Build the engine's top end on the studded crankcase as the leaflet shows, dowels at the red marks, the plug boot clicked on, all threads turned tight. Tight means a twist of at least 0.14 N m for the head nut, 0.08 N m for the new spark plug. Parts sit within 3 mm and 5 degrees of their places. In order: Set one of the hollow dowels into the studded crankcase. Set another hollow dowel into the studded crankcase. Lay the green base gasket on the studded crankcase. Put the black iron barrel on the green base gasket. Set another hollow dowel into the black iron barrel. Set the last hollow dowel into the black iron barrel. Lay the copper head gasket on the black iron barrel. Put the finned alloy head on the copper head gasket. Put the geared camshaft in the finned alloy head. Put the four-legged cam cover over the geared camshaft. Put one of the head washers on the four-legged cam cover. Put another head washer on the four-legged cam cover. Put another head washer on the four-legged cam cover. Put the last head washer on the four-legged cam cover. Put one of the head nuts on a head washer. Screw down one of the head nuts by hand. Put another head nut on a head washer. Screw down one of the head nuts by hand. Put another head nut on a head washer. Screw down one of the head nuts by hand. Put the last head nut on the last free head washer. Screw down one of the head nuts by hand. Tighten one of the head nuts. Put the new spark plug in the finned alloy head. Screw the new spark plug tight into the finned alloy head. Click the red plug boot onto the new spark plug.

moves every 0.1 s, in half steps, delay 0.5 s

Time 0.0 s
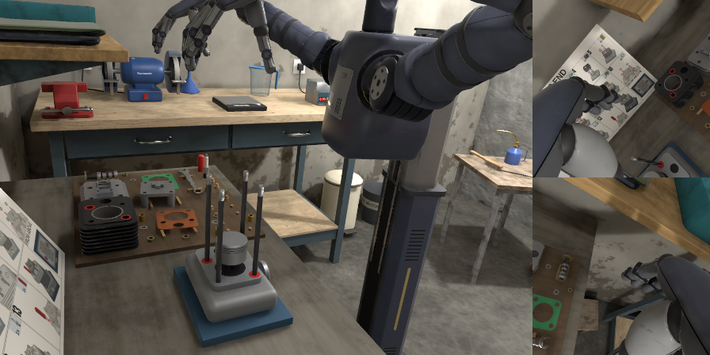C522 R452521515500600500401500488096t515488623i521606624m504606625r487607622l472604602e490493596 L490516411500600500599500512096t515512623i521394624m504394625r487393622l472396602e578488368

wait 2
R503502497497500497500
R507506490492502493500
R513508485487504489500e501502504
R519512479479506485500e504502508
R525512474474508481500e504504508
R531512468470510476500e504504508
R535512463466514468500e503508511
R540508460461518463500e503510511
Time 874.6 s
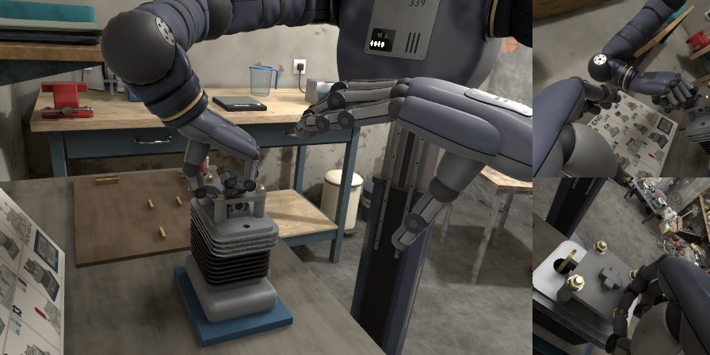C522 R491557378500600500589500545002t518535606i518559608m506544573r490540566l478539559e475498440 L524529334449576540560565453096t515512623i521394624m504393625r487393621l472397603e613525355

Rt503516490i503482488m500500497l500500498
Rt504515491i503483489m500500497r500501497l500501498
R500500494500504500500t503514492m500500497l500501498
R500500494498514499500i503484490r500501498l500501498
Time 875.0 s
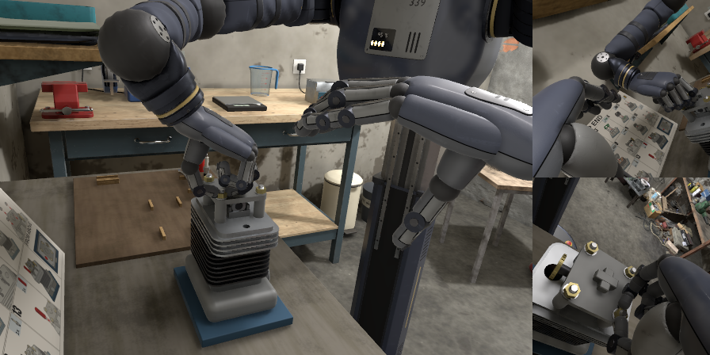C522 R491557378500600500595500531001t517535606i519559609m507544569r490540562l479540556e472498443 L524529334449576540560565453096t515512623i521394624m504393625r487393621l472397603e613525355

R498500493500522500500m500501498r500501498
R497500495500518500500t502514492l500501499
Ri503485491r500501499
Rt502513492r500502499
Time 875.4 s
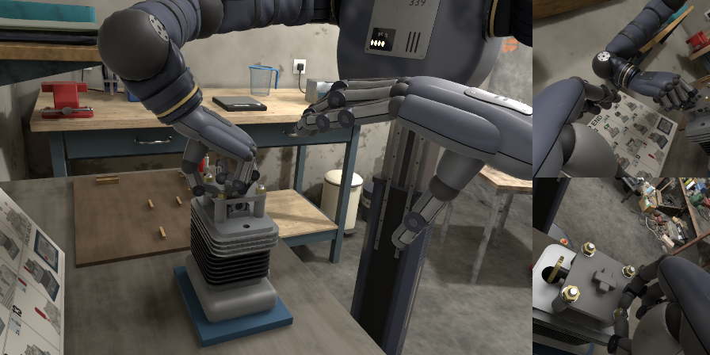C522 R490557379500600500596500526001t516535606i519559609m507544565r490540559l479540553e471498445 L524529334449576540560565453096t515512623i521394624m504393625r487393621l472397603e613525355

hold
R499502497t501510494i501488493r500501500
Rt500504498i500496498r500499500
Rt500499500i500501500
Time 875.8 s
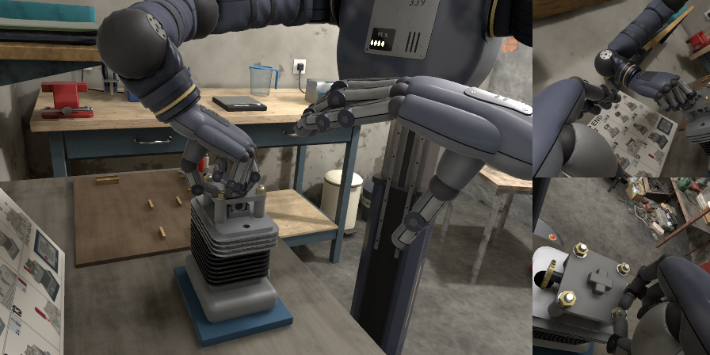C522 R491557378500600500599500515002t517535607i518559609m507545563r490542556l478542551e469499447 L524529334449576540560565453096t515512623i521394624m504393625r487393621l472397603e613525355

Rt500498500i500502500r500499500
Rt500496501i500504500
Rt500495501i500504500
Ri499506500m500499505r500499502l501498502
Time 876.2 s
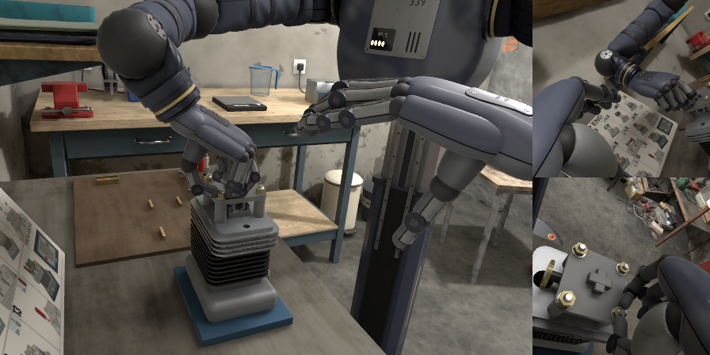C522 R491557378500600500599500515002t517535606i518559609m507545563r490543556l478542551e468499447 L524529334449576540560565453096t515512623i521394624m504393625r487393621l472397603e613525355

Rt500497499i499505499m500499506r500499506l500499503
Ri499504499m500500506r500499505l501498506
Ri499501499m500500506l500499504
Ri500499500m500500505r500500502l500500502
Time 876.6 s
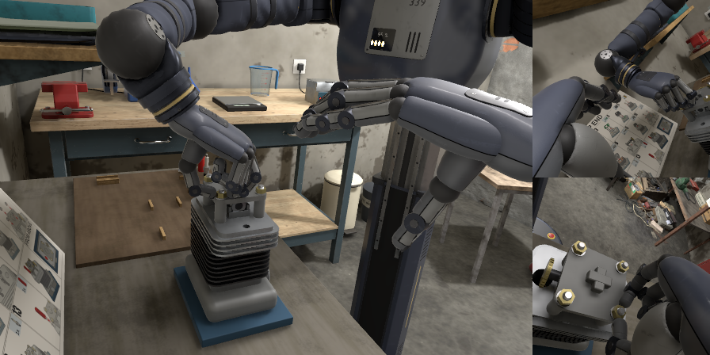C522 R490557378500600500599500515006t517532607i518562609m507545563r490542556l478542551e468499447 L524529333449576540560565453096t515512623i521394624m504393625r487393621l472397603e613525355

R499500502i500498500m500499504r500500502l500500502
R500500506
Rr500500502
Rr500500502l500500501
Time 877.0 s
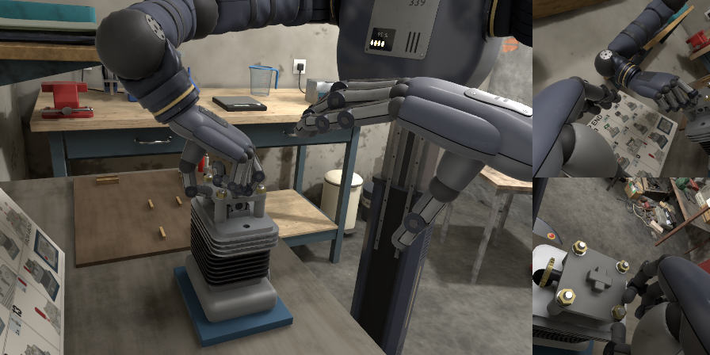C522 R490557378500600500599500515012t517528606i517567608m507544569r490541561l479540556e469499447 L524529334449576540560565453096t515512623i521394624m504393625r487393621l472397603e613525355

Rl500500501
Rr500500502
R498500499500496500500
R497498501500482500500l501500501
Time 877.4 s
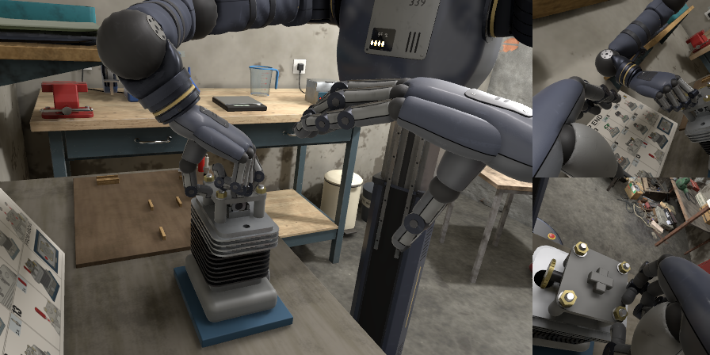C522 R490557378500600500599500515011t517528606i517566608m507543574r490541563l478539558e468499448 L524529333449576540560565453096t515512623i521394624m504393625r487393621l472397603e613525355

R499498502500468500500
R502498501500462500500
R502500501500464500500t500504500i500496500
R500500500500476500500i500495500
R500500500t500504500
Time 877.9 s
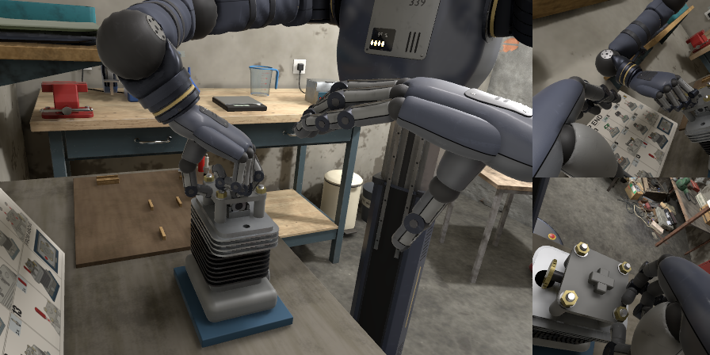C522 R490557378500600500599500516011t517528606i517566608m507543574r490541566l478539559e468499448 L524529334449576540560565453096t515512623i521394624m504393625r487393621l472397603e613525355

Ri500495500
Rt500502500i500495500
Rt500502500i500500499
Rt500503500i500501499
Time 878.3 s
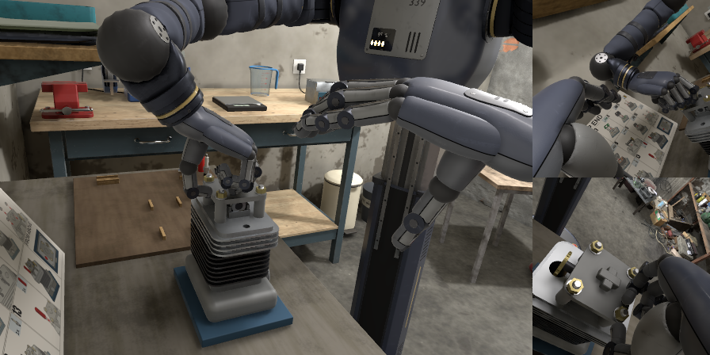C522 R490557378500600500592500540010t517529606i517565608m507543574r490541566l479539560e474498442 L524529333449576540560565453096t515512623i521394624m504393625r487393621l472397603e613525355

Rt500503500
Rt500499500i500499500
Rt501505496i501492496m500500499r500500498l500500499
Rt502513492i503485492m500500497r500500497l500500497
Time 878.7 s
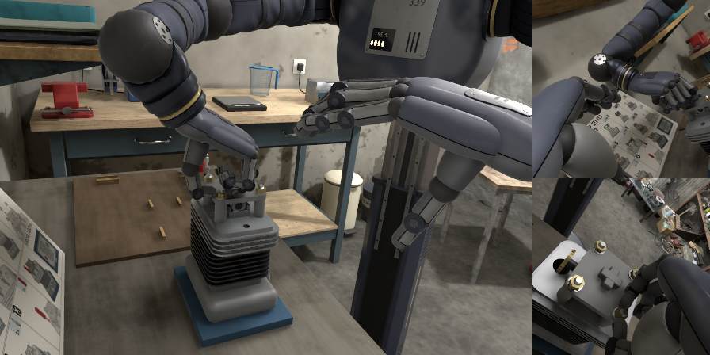C522 R490557378500600500590500544004t517533606i518560608m507543574r490541566l479539560e475498440 L524529334449576540560565453096t515512623i521394624m504393625r487393621l472397603e613525355

Rt503518489i504481488
R498500499500504500500m500500497r499500497l501500497
R499500497500524500500t503518489i504481488m500500497r499500497e481494513
R499500496500540500500m500500497l501500498
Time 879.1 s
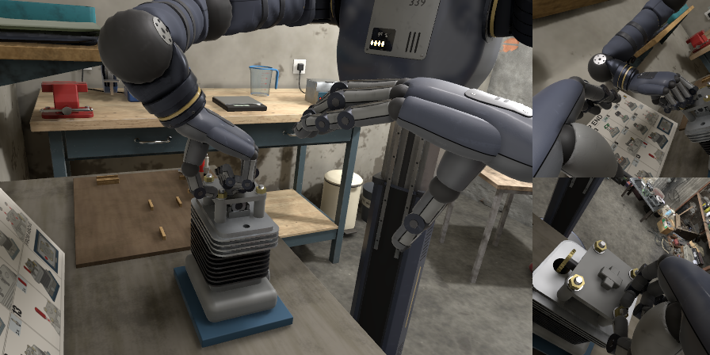C522 R490557378500600500590500544002t517535606i518561608m507543574r490541566l479539560e475498440 L523529333449576540560565453096t515512623i521394624m504393625r487393621l472397603e613525355

R499500496500530500500t503518489m500500497r500500497l500500498
Rm500500497l500500498
R500500494500504500500
Rm500500497r500501497l500501498
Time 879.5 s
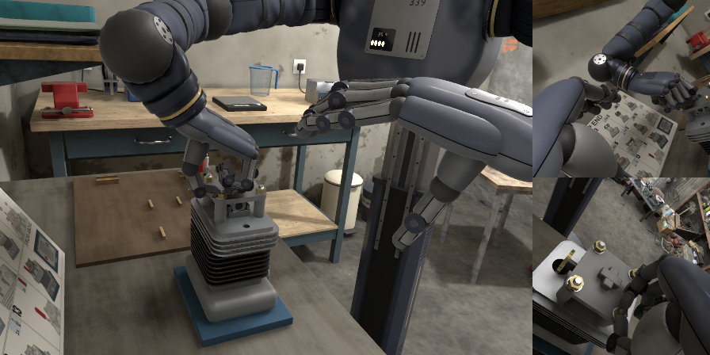C522 R490557378500600500590500543001t518536605i518560608m507543571r491540563l479539557e475498441 L524529334449576540560565453096t515512623i521394624m504393625r487393621l472397603e613525355

R500500494498504499500
R500502494498514499500
R498502493500522500500m500501499r500501499l500501499
R498502493500518500500
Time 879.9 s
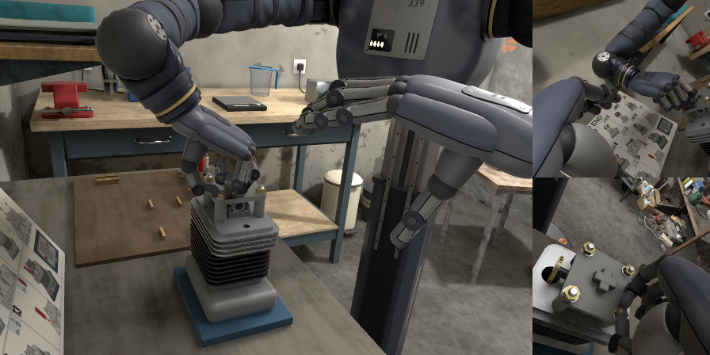C522 R490557379500600500597500525001t516536606i519560608m507543567r490540560l479540554e471498445 L523529334449576540560564453096t515512623i521394624m504393625r487393621l472397603e613525355

hold
Rt506518488m500501499r500501499
hold
Rt505514492i502485491
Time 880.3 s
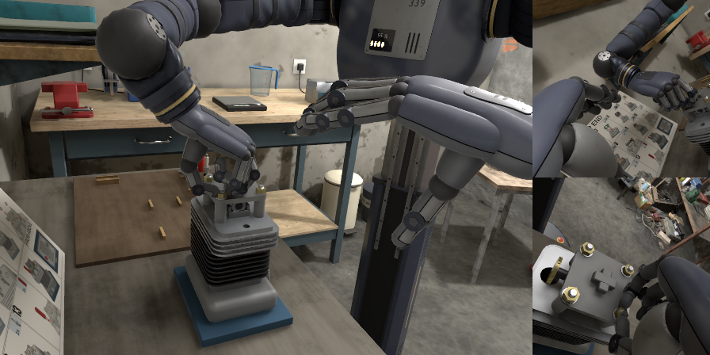C522 R490557379500600500598500521001t515536606i519560608m507543564r490541557l478541552e469498446 L524529334449576540560565453096t515512623i521394624m504393625r487393621l472397603e613525355

Rt502505498i501494498
R500502494t499499500i499501500m500499501r500499501
Rt497497500i497503500
Rt498496501i499504500
Rt499495501i499504500
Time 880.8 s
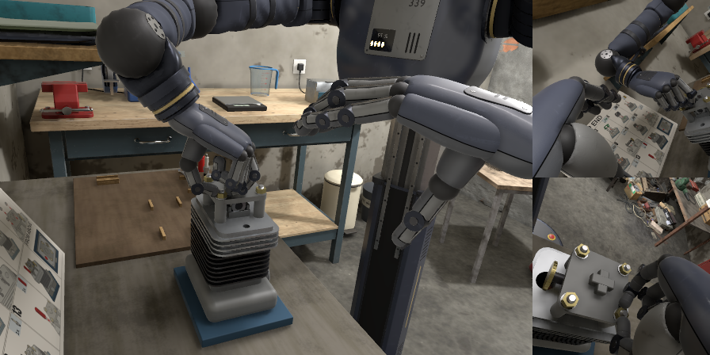C522 R490557379500600500599500514002t515536606i519560608m507545563r490542556l478541551e468498448 L524529334449576540560565453096t515512623i521394624m504393625r487393621l472397603e613525355

Rt501495500i498504499m500499505r500499502l500499501
Rt502497500m500499507r500499506l501498505
Ri499501500m500499507l500499504
Rt502499500m500500506
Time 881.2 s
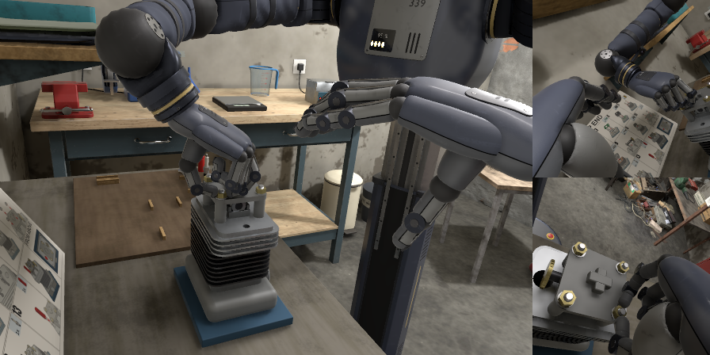C522 R490557378500600500599500514003t515535606i519561608m507544563r490542557l478541551e468498447 L524529334449576540560565453096t515512623i521394624m504393625r487393621l472397603e613525355

Rr500500502l500500502
R499500504r500500502
R498500506
Rr500500502l500500502
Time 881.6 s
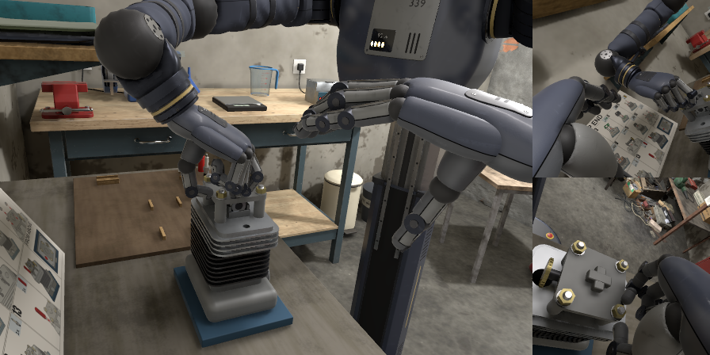C522 R490557378500600500599500513010t515529606i518566608m507543568r490540559l478540553e468499447 L524529333449576540560565453096t515512623i521394624m504393625r487393621l472397603e613525355

hold
hold
R500482500500504500500l501499501
R499468502500510500500
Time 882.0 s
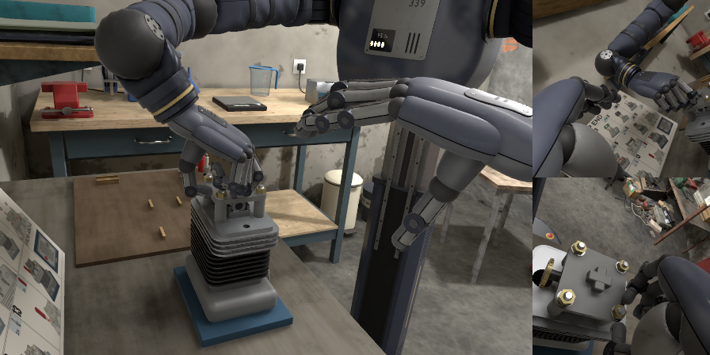C522 R490557378500600500599500513011t517529606i517566608m507543573r490540564l478540557e468499448 L524529333449576540560565453096t515512623i521394624m504393625r487393621l472397603e613525355

R499466504500524500500
R498474508500538500500
R496478511500550500500e459486558
R495480517500558500500e455482570
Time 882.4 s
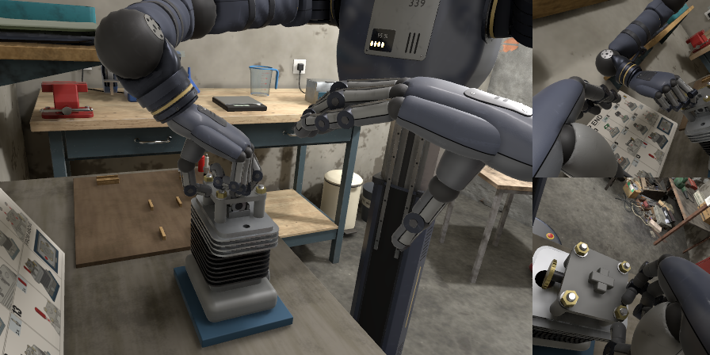C522 R490557378500600500599500513011t517529606i517566608m507543574r490540565l478540559e468499448 L523529334449576540560565453096t515512623i521394624m504393625r487393621l472397603e613525355

R493486523498562499500e455484576
R492492527498562499500e460482573
R489496528501562498500e468480574
R487498527501562498500e473480571
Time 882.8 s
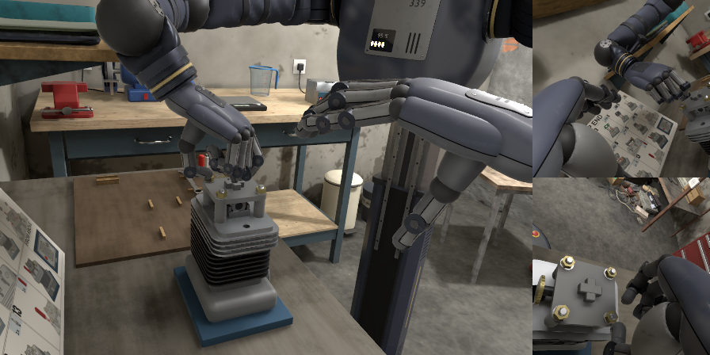C522 R490551379500600500600500496011t517529606i517566608m507543574r490540566l479539559e463496454 L524529333449576540560565453096t515512623i521394624m504393625r487393621l472397603e613525355

R487502527500562500500e479472560
R487510527500562500500
R488512519500562500500
R491520516500560500500
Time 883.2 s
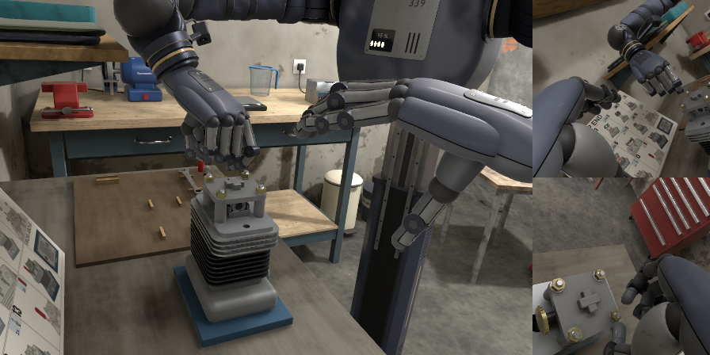C522 R488548383499600500588501452011t517529606i517566608m507543574r490540566l479539559e454492469 L523529334449576540560565453096t515512623i521394624m504393625r487393621l472397603e613526355

R495522511500552500500
R496522507500542500500
R496528505500526500500
R497530501500512500500
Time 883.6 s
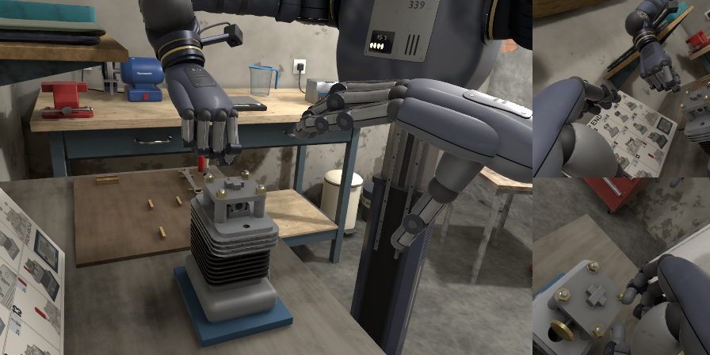C522 R486548389499600500562500421011t517529606i517566608m507543574r490540566l479539559e449487483 L523529334449576540560565453096t515512623i521394624m504393625r487393621l472397603e613526355

R499520502
hold
hold
hold
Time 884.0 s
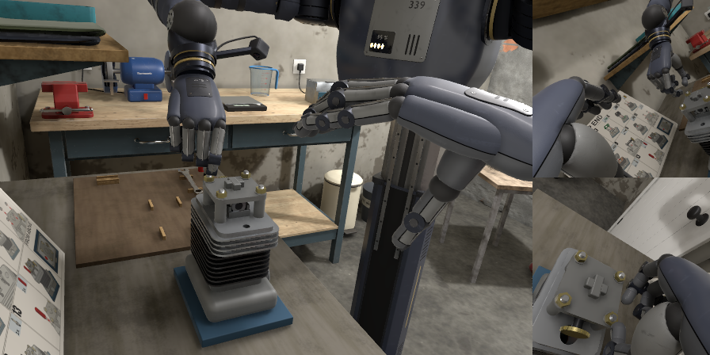C522 R484553392500600500522500402011t517529606i517566608m507543574r490540566l479539559e448484487 L524529334449576540560565453096t515512623i521394624m504393625r487393621l472397603e613526355

R500498500
R501498498501498498500t500504500i500495500
Ri501495500
Rt501504500i501494500
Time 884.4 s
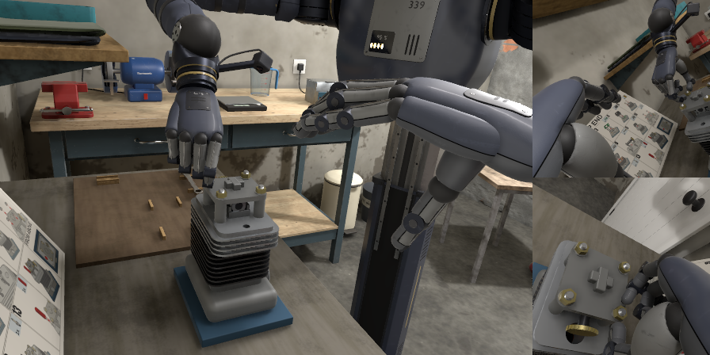C522 R483557392500600500516500401011t517529606i517566608m507543574r490540566l479539559e448486487 L523529334449576540560565453096t515512623i521394624m504393625r487393621l472397603e613526355

Ri501494499
Rt500502500i500495500
Ri500499500
R499500502i500499499
